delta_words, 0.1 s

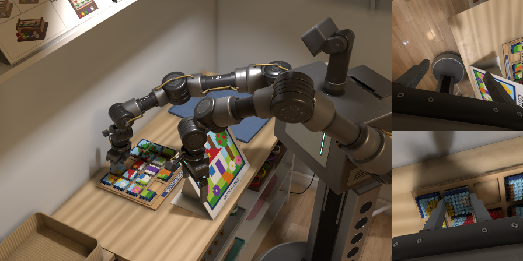R -368 1281 1415, -21 97 12, 48 0 88, 49. L -35 994 999, 0 100 0, -45 0 89, 110. Base. Camera 1330, -2 61 79, 100 3 0

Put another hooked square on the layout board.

R left 1 down 10 tipaway 0 close 10 L right 0 B500500500
